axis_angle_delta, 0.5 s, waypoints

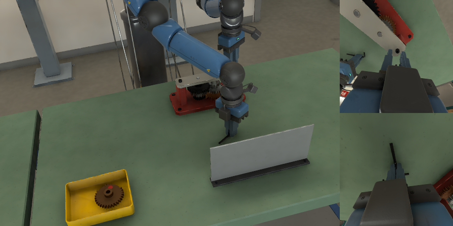R 587 -39 12, 1 0 -100, -97 -26 -1, 6. L 409 96 134, 1 0 -100, -30 95 0, 24. Base. Camera 1275 -585 807, -70 34 -63, 50 86 -10

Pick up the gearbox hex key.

right position: -0.9 0.1 2.8; rotation: 0.67 -0.56 0.48 10.1; gripper: 0.0
left position: 3.1 -3.2 1.8; rotation: -0.03 -0.02 1.00 39.3
base: 0.0 0.0 0.0
